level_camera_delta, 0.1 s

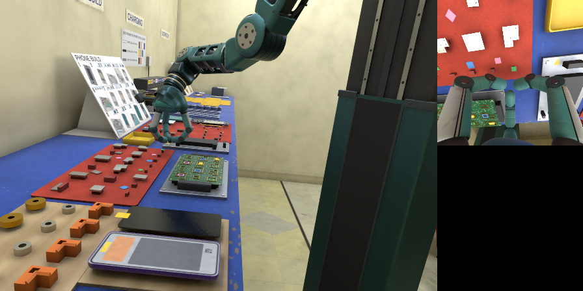R -125 222 838, 1 100 0, 63 0 77, 14, tips 0 -16 137, 13 8 136, -13 8 136. Base. Camera 262, 2 25 97, 100 -9 0

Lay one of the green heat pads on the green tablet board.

R487511507501534501501t500500500i500500500m500500500 B500500500
